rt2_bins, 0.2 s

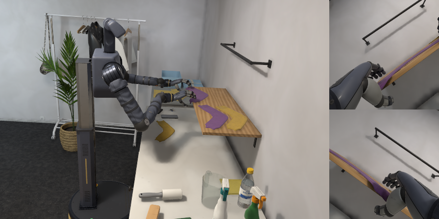R 608 -31 423, 81 3 -58, 58 2 81, 65, tips 14 6 124, 21 87 126, 4 87 125, -13 88 122, -28 90 109. L 655 265 421, 76 -29 -58, -55 21 -81, 66, tips 15 -7 124, 21 -87 126, 4 -87 126, -13 -88 122, -27 -86 110. Base. Camera 77 -1829 1042, 18 92 -35, 98 -17 6

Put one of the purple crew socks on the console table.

0 137 127 127 128 128 128 81 128 128 128 128 128 128 128 128 128 128 128 128 128 128 128 137 126 128 128 128 128 81 128 128 128 128 128 128 128 128 128 128 128 128 128 128 128 128 128 128
